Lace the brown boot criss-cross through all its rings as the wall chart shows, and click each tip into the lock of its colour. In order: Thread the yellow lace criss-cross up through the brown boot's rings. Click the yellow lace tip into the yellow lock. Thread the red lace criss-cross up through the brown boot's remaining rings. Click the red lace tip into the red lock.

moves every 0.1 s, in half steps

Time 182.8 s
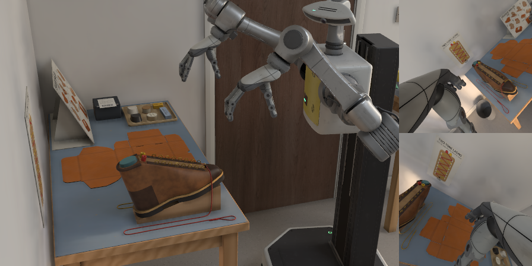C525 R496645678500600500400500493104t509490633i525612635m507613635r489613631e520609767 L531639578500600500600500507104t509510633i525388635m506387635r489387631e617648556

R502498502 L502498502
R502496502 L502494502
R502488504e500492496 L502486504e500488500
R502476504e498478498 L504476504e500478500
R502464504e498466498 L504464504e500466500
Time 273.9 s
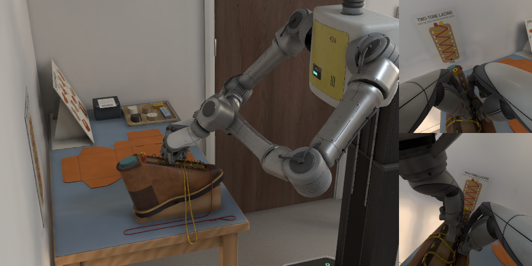C525 R473692616471584454412458480000t518540622i519562624m507549572r489545565e532678728 L474692611487593534596504528000t518456622i519443624m507452571r489455563e565663536

Rm500500504r500499505
Rm500500502r500499503
R502498500t500499500m500500502r500499502
Rm500500502
Ri500499500m500500502r500500501
R504490504m500500502 L504498498496500500500
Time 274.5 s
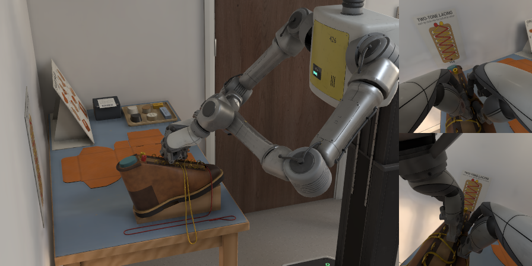C525 R473691616471584454412458480004t517536622i518566624m507548578r489543571e532677728 L474692611487593534596504528000t518456622i519443624m507452570r489454563e565663536

R510476512 L506496494492498498500
R512472512496500500500 L508494486492498494500
R510480502490500496500m500499501 L509496480498500490500
R506488492488500496500 L507494480498500488500t500495498i501504498r500500499
R504492486486500496500 L502492486492502486500t500495498m500499499
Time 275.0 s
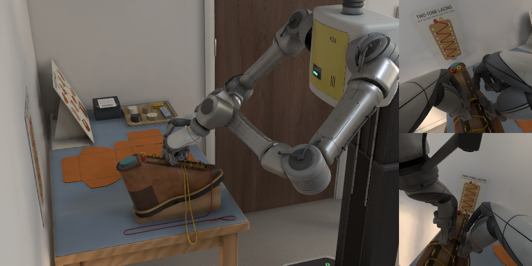C525 R475686616472581449411458482004t517536622i518565624m507547580r489544571e532678729 L476691607493596529596498529000t518456622i520443624m507452570r489454562e564660535

R504496486486502496500 L498490494486504482500t500494498i501505498
R506496486486502494500e508510490 L500490498481504480500t500493497i501505497m500499498r500500499
R504496488488500496500 L500486498481504480500t500493497i501506497
R504496488488500496500 L498486498483504480500t500492496i501507496r500499499
R504498492 L498486496489502480500t500491496i501508496
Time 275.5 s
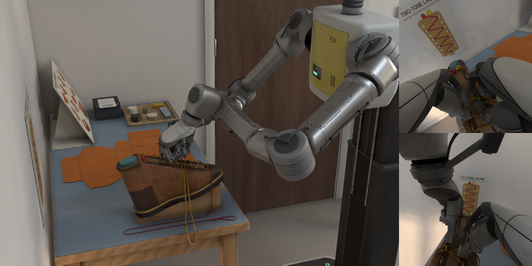C525 R475686612475576440409461488004t517536622i518565624m507547580r489544571e535681727 L475689605511598515595486526000t519456622i519443624m507451568r489453561e554651538

R504498496496500500500 L500488492496500484500t501490496i502509495
L502492492500498490500t501490496r500500499
Lt501490496
Lt500490496m500500499
Lt501491496
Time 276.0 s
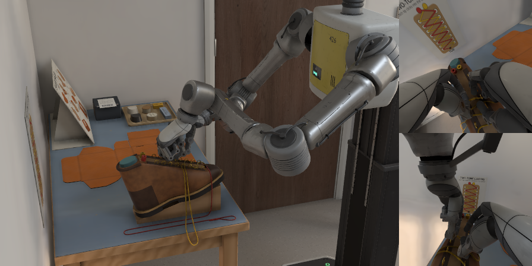C525 R475686611475575439409460488004t517536622i518565624m507547580r489544571e536681727 L475688604517598514594480527000t519456622i520443624m507451568r489453560e552648539

R502498500 Lt501491496
R502502496 Lt501491496
R500510490498502498500 Lt501491496
R498516486 Lt501491496
R498516486496504498500 Lt501491496
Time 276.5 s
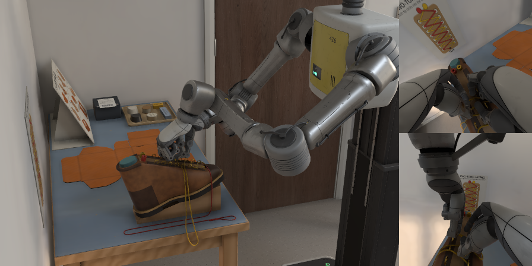C525 R475688610475575439409461489004t517536622i518565624m507547580r489544571e537683725 L475688604517598514594480527000t519456622i520443624m507451567r489453560e552648539

R500510488
R502504494
hold
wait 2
Rt500503500i500497500
Rt501505500i501495500
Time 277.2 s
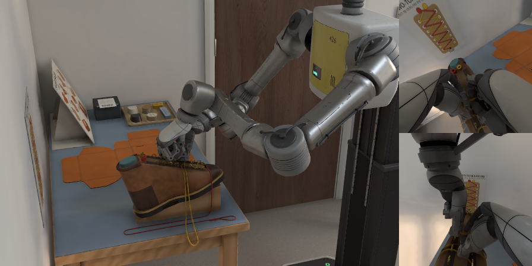C525 R474689608475574438408461491003t517537622i518565624m507547580r489544571e538684723 L475688604517598514594480527000t519456622i520443624m507451567r489453560e552648539

Rt501505500i501495500
Rt501505500i501494500
Rt501505500i500495500
Rt500501500i500499499
Rt500504498i500496497m500500499r500500499
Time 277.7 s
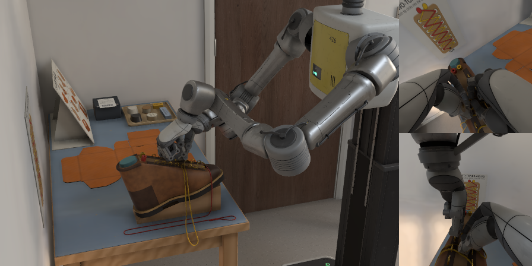C525 R474689608475574438408461491000t518542623i519559625m507547580r489544571e538684723 L475688604517598514594480527000t519456622i520443624m507451567r489453560e552648539

Rt501507496i502492495m500500497r500500497
Rt501510496i502490495m500500496
Rt501509497r500500497
Rt500506498i500496498m500500497r500500497
Rt500506498m500500497r500500497
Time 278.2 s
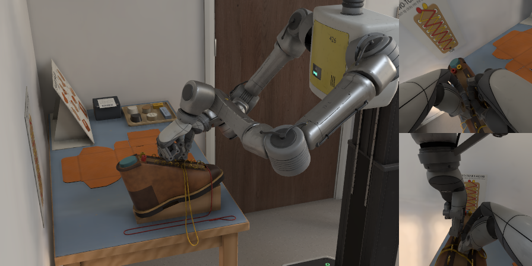C525 R474689608475574438408461491000t518543622i520557623m507547576r489544568e538684723 L475688604517598514594480527000t519456622i520443624m507451567r489453560e552648539

Rt500506497m500500497r500500497
Rt500506497m500500497r500501497
hold
Lt500495498i500505498
Lt500499500i500501500
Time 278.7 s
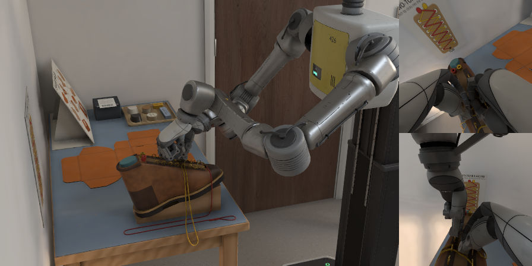C525 R474689608475574438408461491000t518543622i520557623m507547571r489545563e538684723 L475688604517598514594480527000t519456622i520443624m507451567r489453560e552648539

Lt500501500i500499500
Rt500507497i501495498m500501499r500501499
Rt500508497i501494498 Lt500501500i500499500
Rt500509496i501493497m500501498r500501498 Lt500502500i500498500
Rt500510496 Lt499505500i500495500
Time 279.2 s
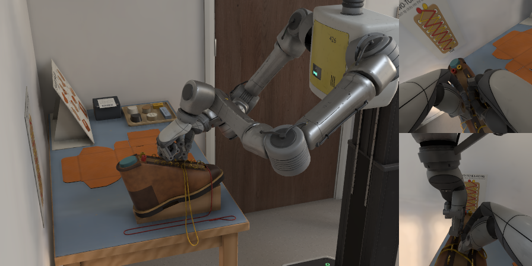C525 R474690608475574438408461491000t518543622i520557623m507548570r489546562e538684723 L475688604517598514594480527000t518457623i520441624m507451567r489453560e552648539

Rt501510496i502492496m500501498 Lt499507500i499494500m500501505r500502505
Rt501510496r500501499 Lm500502508r500503507
Rt500507497i501495498 Li499498500m499501509r500502508
Rt500504498i500497499 Lm499500507r500501506
Rt500504498m500499501r500499501 Li499499500
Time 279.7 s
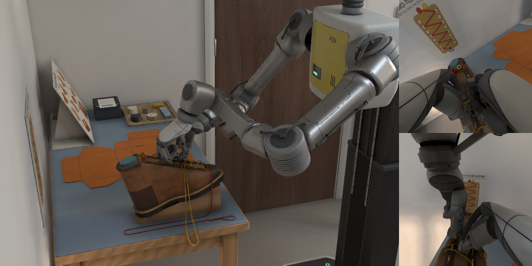C525 R474689608475574438408461491000t519544622i520557624m507549568r489547560e538684723 L475688604517598514594480527004t517464623i519435624m507453577r489456569e552648539

Rt500504498 Lr500500502
Rt500504498m500499502 Lm500500502
L500492498r500500501
L498480494502500504500
R500498500502500500500 L498476490504500508500
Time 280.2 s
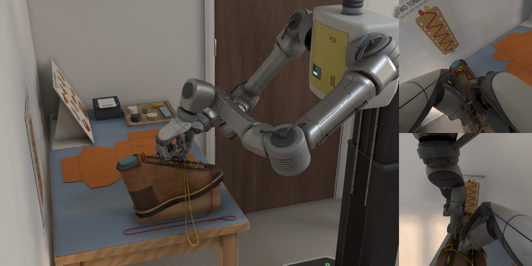C525 R474689608475574438408461491000t519544622i520557624m507548570r489546561e538684723 L475686603516598515594481527004t517464623i518434624m507453580r489456571e552648538

R498498500508498500500 L500488486510498516500
R494498498516496500500 L500500484515498524500e539522469
R488496496524496501500 L499506480517498528500
R486496496528494501500e444456489 L499506480517498528500
R486498498528494501500e446456489 L502506482515498526500
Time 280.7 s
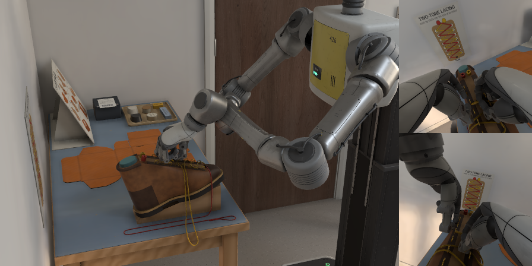C525 R471690608476584452409463481000t519544622i520557624m507548570r489546561e529678721 L473686599494596528596498527005t517464623i518434624m507453580r489456571e562653531

R488498498524496499500 L502502488513500520500
R492498500518496500500 L502502492508500514500
R496496500510498500500 L502502496506500510500
L502500498
hold
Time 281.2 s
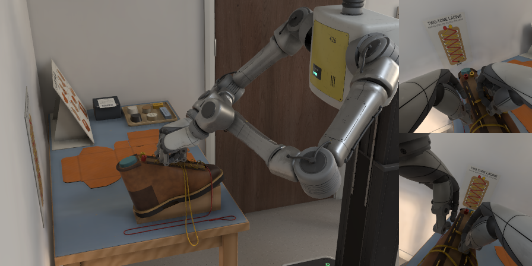C525 R469690608477589461409466475000t519544622i520557624m507548570r489546561e523672719 L472686597485593533596505527005t517464623i518434624m507453580r489456571e569658528

hold
hold
R504498496502500502500
R506498490 L502500502
R508498486500500502500 L500504504
R508498484t500505498i500497499r500500501 L500508504500498498500
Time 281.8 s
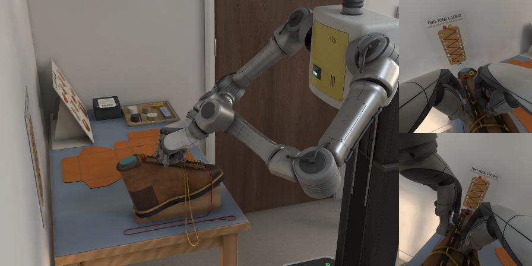C525 R470690606476589461410465475000t518543622i520558624m507548570r489546561e523673718 L472687598486593533596505527005t517464623i518434624m507453580r489456571e569659528

R510498482t500506497i500496498m500501499 L500510504
R510498482t501507497i501495497r500501499 L500510504
R508498488t500508497i501494497m500501498 L500512504
Rt500507497 L502510504500500498500
Rt500504498i500497499 L502506504
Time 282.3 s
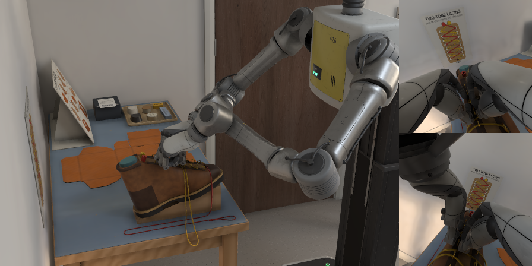C525 R471690603476589461410465475000t519544622i519558624m507549568r489547561e523673715 L472690598487593533596504528004t517464623i518434624m507453580r489456571e569660530

Rt500504498m500499501r500499501
Rt500504498
Rt500504498m500499502
Lt500498500i500501501
Lt501494500i500504501
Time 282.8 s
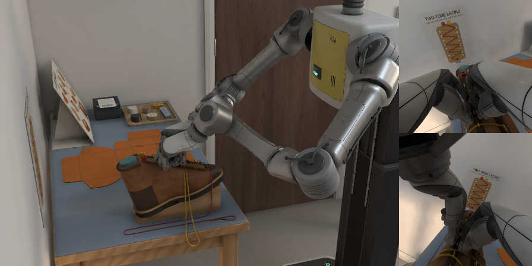C525 R471690603476589461410465475000t519544622i519558624m507547570r489546562e523673715 L472690599487593533596504528003t517463623i519436624m507453580r489456571e569660530

hold
Lt501494500i501505500
Lt501494500i501505500
R502498500 Lt500499500i500505500
Lt500498499i500501499
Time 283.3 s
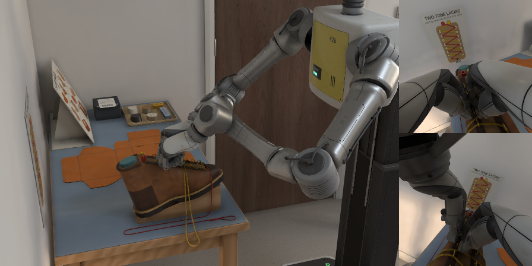C525 R471690603476589461410465475000t519544622i519558624m507547570r489546562e523673715 L472690599487593533596503528000t518457623i519443624m507453580r489456571e569660530

Lt501495497i501503497m500500498r500500498
Lm500500497r500500497
Lt500494498i500503499m500500496r500500497
Li500504499m500500497r500500497
Rt500503499i501498499r500500501 Lt500493498m500500497r500500497
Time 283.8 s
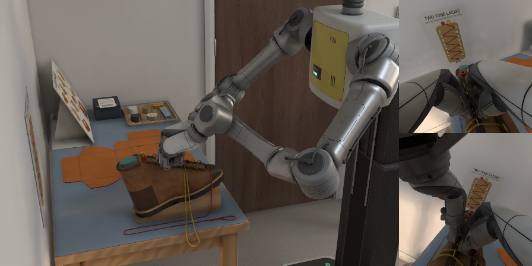C525 R471690603476589461410465475000t519544622i519558624m507547570r489546562e523673715 L472690599487593533596503528000t519456622i520443623m507453576r489456567e569660530

Rt500501500i500499500r500500501 Lt501493497i501505498m500500497r500500497
Rt500499500i500501500r500500499 Lt501491496i501506497m500500497r500499497
Rr500500499 Lt501491496i501507496m500500497r500499497
Rt500498500i500501500 Lt501490496i502508496m500500497
Ri500501500 Lt501490496m500500497r500499498
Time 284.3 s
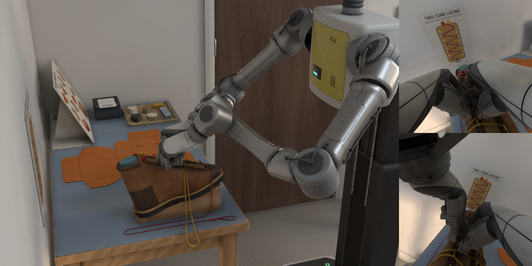C525 R471690603476589461410465475000t518542622i519559624m507548570r489546561e523673715 L472690599487593533596503528000t519455622i520443623m507453571r489455563e569660530

Rt499497500i499503500
Rt499495500i499507500m500500502r500499503 Lt501490496m500499498r500499498
Rt499495500m500501504r500499506 Lt501491496m500499498r500499498
Rm499500505r500498507
Ri500500499m499500506r500499506
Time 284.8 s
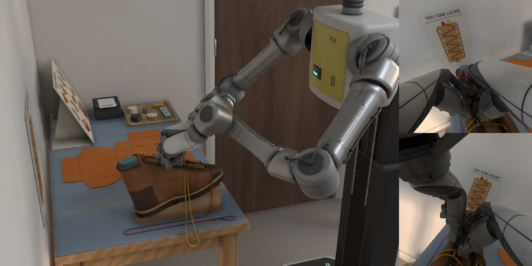C525 R471690603476589461410465475004t517537622i518566624m507548574r489544567e523673715 L472690599487593533596503528000t519454623i521443623m507452568r489454560e569660530

Rm500500502
R502494504i500499500m500500502r500500502
R506482510m500500502 L504496500496498500500
R509468522500500498500e486482518 L506494496492498502500
R509462550498498488500m500500502 L508494488492498502500
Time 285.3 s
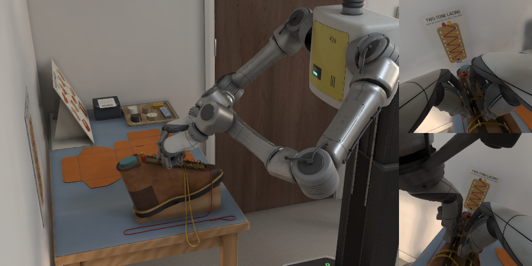C525 R472686606478589461409466475004t517537622i518566624m507547578r489543571e522672716 L472690598486594530596505529000t519454623i521443623m507452568r489454560e569660530

R506462576495496476500m500500502 L509496480
R504468586495494470500 L511494472498500500500
R504472580495494472500 L513492466
R504478560497496478500e494460562 L517486458
R503484540498498484500e493468542 L521476449498500498500
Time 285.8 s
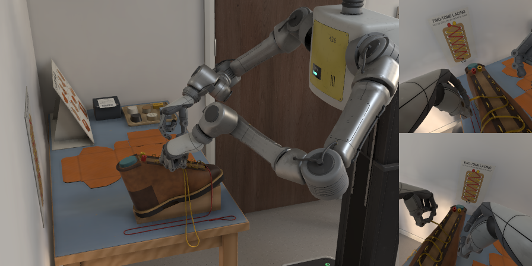C525 R474679625499590456405486472004t517536622i518566624m507547580r489543571e521663736 L475688589486595528595506529000t519454623i521443623m507452568r489454560e573658525

R501492520 L524460439e521458453
R502496506 L526448431496500496500
L526438425494500496500
L528434421494500496500
L528432419492500496500
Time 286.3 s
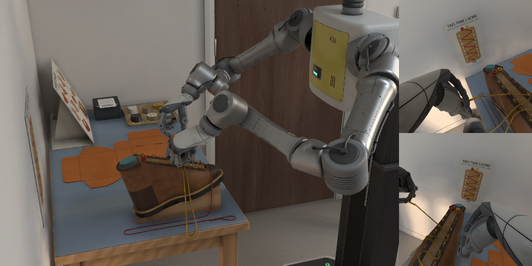C525 R474679626501590456405488472004t517536622i518566624m507547580r489543571e521661739 L482674569488596524596505529000t519454623i521443623m507452568r489454560e581645511

L528434421492500494500
L528432421494500494500
L530434421494498496500e539428459
L530432421494498496500
L528432421492500496500
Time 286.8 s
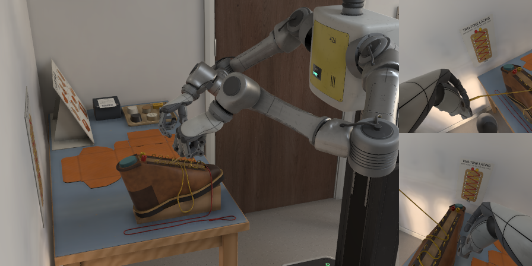C525 R474679626501590456405488472004t517536622i518566624m507547580r489543571e521661739 L489656548491598518595503530000t519454623i521443623m507452568r489454560e592627500

L528432421492500496500
L528434421494500496500
L528432421494500494500
L528432421494498494500
L528432421492498496500
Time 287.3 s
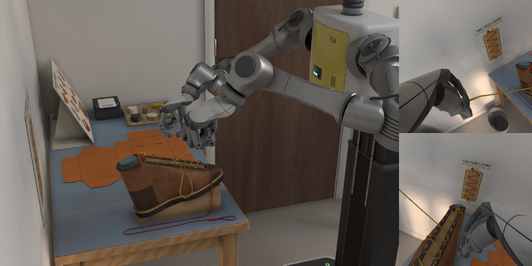C525 R474679626501590456405488472004t517536622i518566624m507547580r489543571e521661739 L495641528495599513595501530000t519454623i521443623m507452568r489454560e603611494

L528434421492500496500
L530432423492500496500
L530432423494500496500
L528434423494498496500
L526434423492498496500
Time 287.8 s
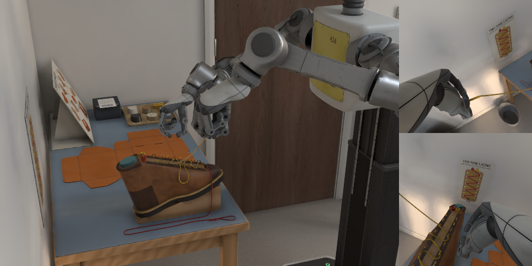C525 R474679626501590456405488472004t517536622i518566624m507547580r489543571e521661739 L503624506497600507595500530000t519454623i521443623m507452568r489454560e613598493

L524440431492500496500t502490495i500508496
L522448441494500498500
L517460458496500498500
L513474474496498498500t501491496i502508496
L506486490t501491496
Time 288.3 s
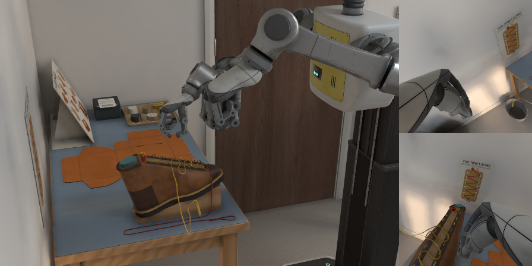C525 R474679626501590456405488472004t517536622i518566624m507547580r489543571e521661739 L508612491500600502595500531000t519454622i520444623m507452568r489454560e616592493

Lt501490496
L502498504t501490496
Lt501490496
Lt501490496
Lt500495498i499504498m500499498r500499498
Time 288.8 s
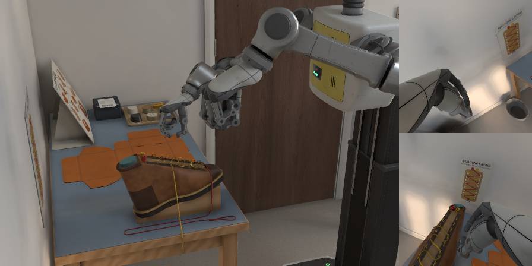C525 R474679626501590456405488472004t517536622i518566624m507547580r489543571e521661739 L508612491500600502595500531000t519454623i521443624m507452568r489454560e616592493

R500498504 Lt500498499i499502499m500500501r500500501
R500498506 L502498506m500501503r500501503
Li500502499m500501505r500502504
Lt501498499r500501504
Li501502499m500500503
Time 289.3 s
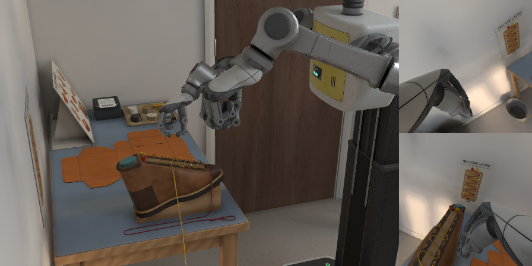C525 R474679627501590456405488472004t517536622i518566624m507547580r489543571e521661739 L508612492500600502595500531000t519455623i519442624m507452571r489455564e616592493

hold
hold
hold
hold
hold
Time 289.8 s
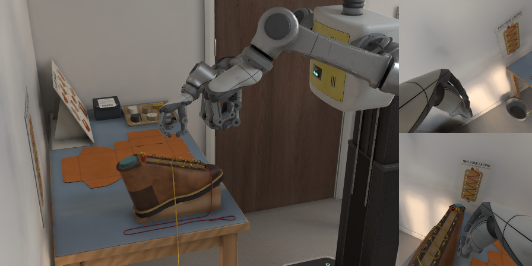C525 R474679627501590456405488472004t517536622i518566624m507547580r489543571e521661739 L508612492500600502595500531000t519455623i520442624m507452573r489455565e616592493

Lr500501501
hold
hold
hold
hold
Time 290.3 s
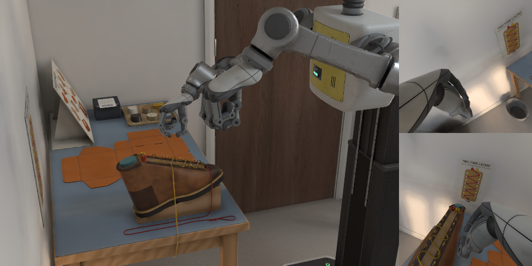C525 R474679627501590456405488472004t517536622i518566624m507547580r489543571e521661739 L508612492500600502595500531000t519455623i520442624m507452573r489456566e616592493

hold
hold
hold
hold
hold
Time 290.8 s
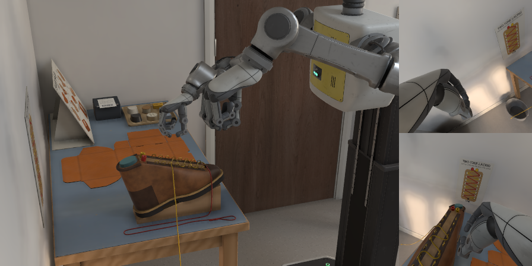C525 R474679627501590456405488472004t517536622i518566624m507547580r489543571e521661739 L508612492500600502595500531000t519455623i520442624m507452573r489456566e616592493

hold
hold
Li500502499
hold
hold
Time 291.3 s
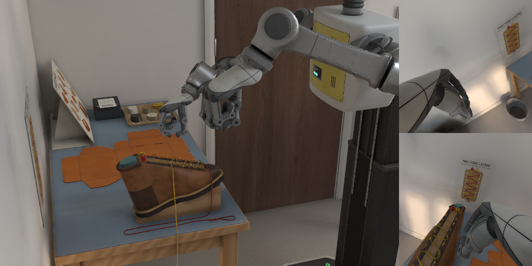C525 R474679627501590456405488472004t517536622i518566624m507547580r489543571e521661739 L508612492500600502595500531000t519455623i520442624m507452573r489456566e616592493

hold
Lt500498499
hold
hold
Li500501499
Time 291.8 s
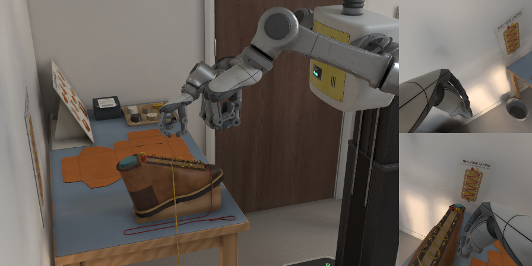C525 R474679627501590456405488472004t517536622i518566624m507547580r489543571e521661739 L508612492500600502595500531000t519455623i520442624m507452573r489456566e616592493

hold
hold
hold
hold
Li500502499
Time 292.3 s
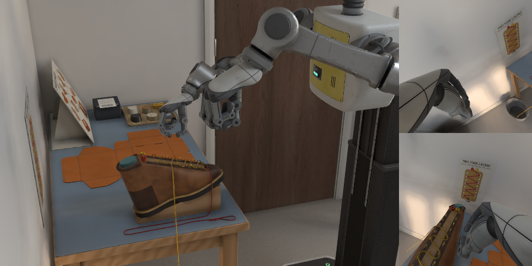C525 R474679627501590456405488472004t517536622i518566624m507547580r489543571e521661739 L508612492500600502595500531000t519455622i520442624m507452573r489456566e616592493

hold
hold
hold
hold
hold
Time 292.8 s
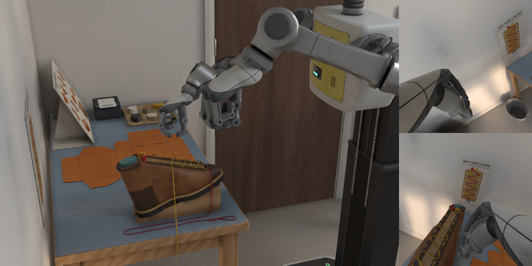C525 R474679627501590456405488472004t517536622i518566624m507547580r489543571e521661739 L508612492500600502595500531000t519455622i520442624m507452573r489456566e616592493

hold
hold
hold
hold
hold
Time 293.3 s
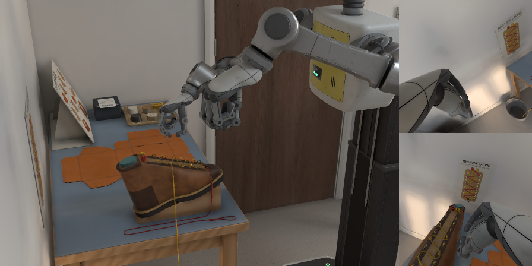C525 R474679627501590456405488472004t517536622i518566624m507547580r489543571e521661739 L508612492500600502595500531000t519455622i520442624m507452573r489456566e616592493

hold
hold
hold
hold
hold
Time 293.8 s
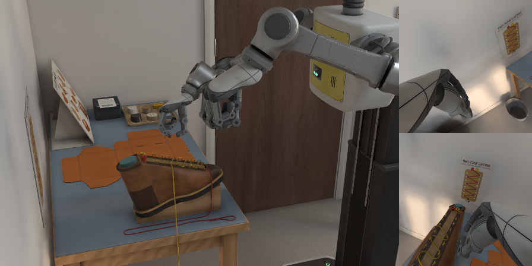C525 R474679627501590456405488472004t517536622i518566624m507547580r489543571e521661739 L508612492500600502595500531000t519455622i520442624m507452573r489456566e616592493

hold
hold
hold
hold
hold
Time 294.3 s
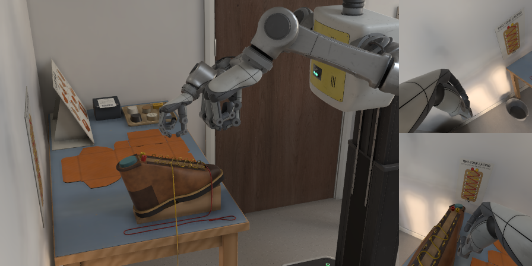C525 R474679627501590456405488472004t517536622i518566624m507547580r489543571e521661739 L508612492500600502595500531000t519455622i520442624m507452573r489456566e616592493

hold
hold
hold
hold
hold
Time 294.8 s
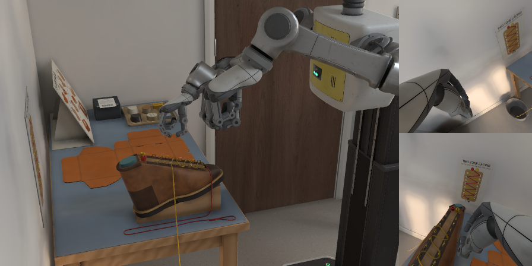C525 R474679627501590456405488472004t517536622i518566624m507547580r489543571e521661739 L508612492500600502595500531000t519455622i520442624m507452573r489456566e616592493

hold
hold
Li501503499
hold
hold
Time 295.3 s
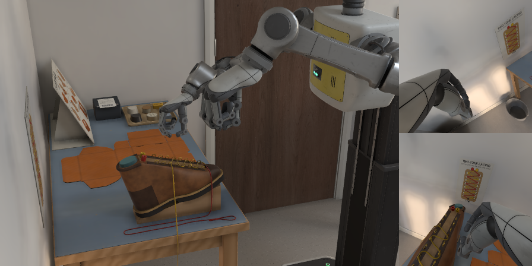C525 R474679627501590456405488472004t517536622i518566624m507547580r489543571e521661739 L508612492500600502595500531000t519455622i520442624m507452573r489456566e616592493

Li500502499
hold
hold
hold
hold
